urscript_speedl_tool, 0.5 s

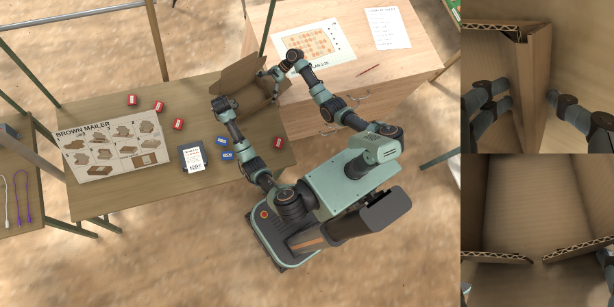R 258 1576 886, -56 75 -35, -51 2 86, 126, tips 0 -87 138, 12 84 141, -12 75 146. L 73 1561 755, 15 93 34, -82 30 -49, 37, tips 0 18 145, 12 -38 147, -12 -34 147. Base. Camera 1601, 6 95 32, 100 -6 0

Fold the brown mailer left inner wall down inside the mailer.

speedl(in_tool([0.000, 0.000, 0.000, 0.00, 0.00, 0.00]), a=5) # right
rq_move(0) # right
set_thumb([0.000, 0.000, 0.000]) # right
set_index([0.000, 0.000, 0.000]) # right
set_middle([0.000, 0.000, 0.000]) # right
speedl(in_tool([0.000, 0.000, 0.000, 0.00, 0.00, 0.00]), a=5) # left
rq_move(242) # left
set_thumb([0.000, -0.037, -0.017]) # left
set_index([0.000, 0.030, -0.005]) # left
set_middle([0.000, 0.031, -0.009]) # left
set_base([0.000, 0.000, 0.000])
